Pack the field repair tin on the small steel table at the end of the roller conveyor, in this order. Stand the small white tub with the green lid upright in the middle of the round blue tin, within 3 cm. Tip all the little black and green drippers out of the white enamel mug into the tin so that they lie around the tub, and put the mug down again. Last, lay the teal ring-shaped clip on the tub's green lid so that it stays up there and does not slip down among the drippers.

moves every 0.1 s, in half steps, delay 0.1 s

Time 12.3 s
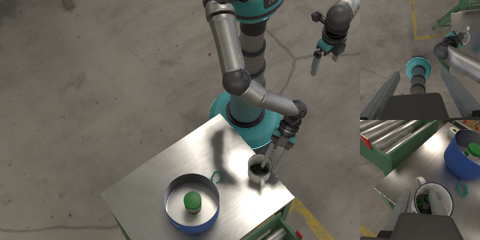C561 R549930436462570440410486541036e519846476 L588846487500600500419500442080e623797544

R495534491
R497524495
R498514497
R499508498
hold
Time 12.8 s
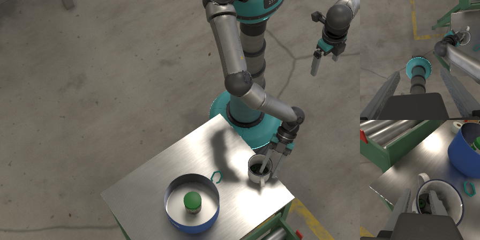C561 R548937434462570439410486541036e521851478 L588846487500600500419500442080e623797544

hold
R500498500500500500464
hold
hold
hold
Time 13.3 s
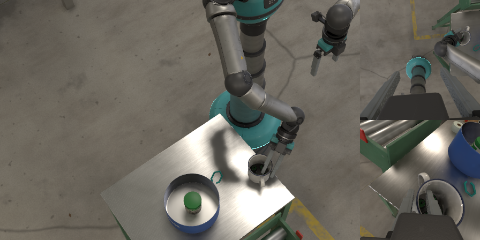C561 R548937434462570439410486540014e521851478 L588846487500600500419500442080e623797544

hold
R500500500
hold
hold
R500488500
R500474500499500498500
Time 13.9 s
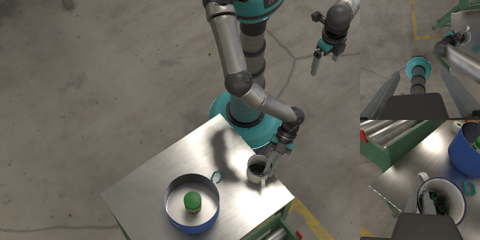C561 R549937434462570440410486540009e521851478 L588846487500600500419500442080e623797544

R498454497501502495500
R493436492501504490500
R485422490500506481500
R478416487501506474500
R474416483501508469500
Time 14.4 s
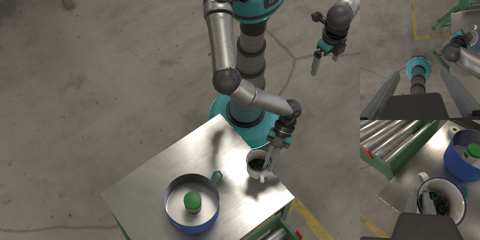C561 R545919432471575441410499544009e506837473 L588846487500600501419500442080e623797544

R470426481501508467500e409448503
R463440477501508467500
R455454475500508465500
R445470474500508465500
R442482472500508465500
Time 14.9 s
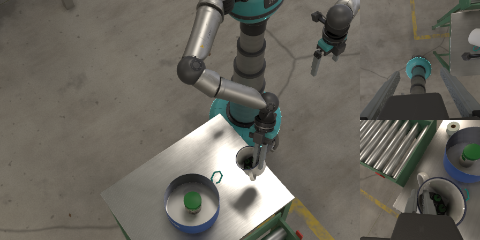C561 R534904426493582443418528550009e479828478 L588846487500600501419500442080e623797544

R437492472499510466500
R436494470498510464500
R435498473498508464500
R434500474498508464500
R435502476496508465500
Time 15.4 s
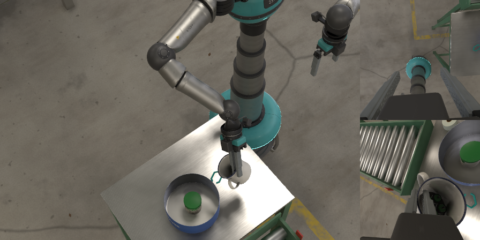C561 R517903419516580442437554556009e458828492 L588846487500600501419500442080e623797544

R436502475497508467500
R444504480496506470500
R452502482496506474500
R467502487498504480500
R482500492498504489500
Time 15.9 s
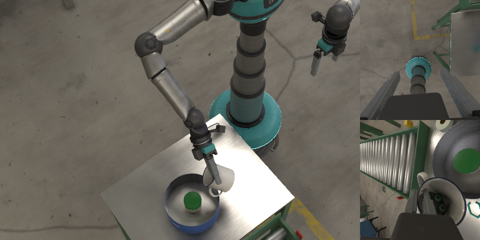C561 R502904413533571438457570557009e450828500 L588846487500600500419500442080e623797544

R491500496500502496500
hold
hold
R501498502
hold
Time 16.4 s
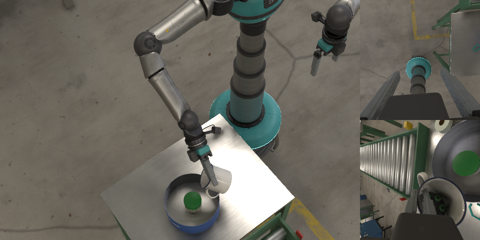C561 R501904413534570437459571557009e450827500 L588846487500600500419500442080e623797544

R498500501500502496500
R496504500499502491500
R491508501496502486500
R491508501495504480500
R490508503497506479500e496508509
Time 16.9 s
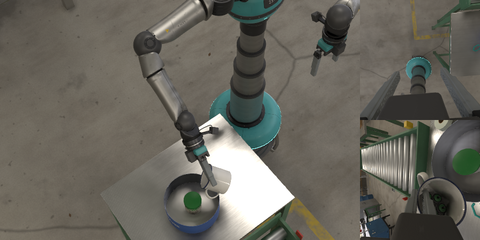C561 R500905413539566436466575556009e450828501 L588846487500600501419500442080e623797544

R493510504496504481500e497510506
R495508503496504481500e500510504
R491506501496506481500e501506502
R488510503495506475500e506504494
R483510503493506469500e512502486
